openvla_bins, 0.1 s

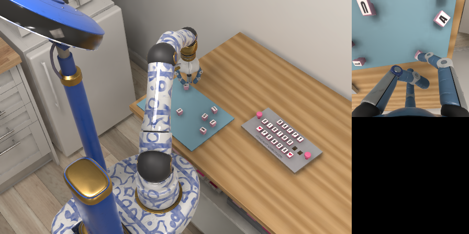R 56 -140 2016, 5 66 75, -3 -75 66, 39, tips 0 29 102, 23 13 146, -24 13 146. Base. Camera 1513, -5 -64 -76

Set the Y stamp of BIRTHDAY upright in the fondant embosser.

126 127 130 129 129 129 71 128 128 128 128 128 128 128 128 128 128 128 128
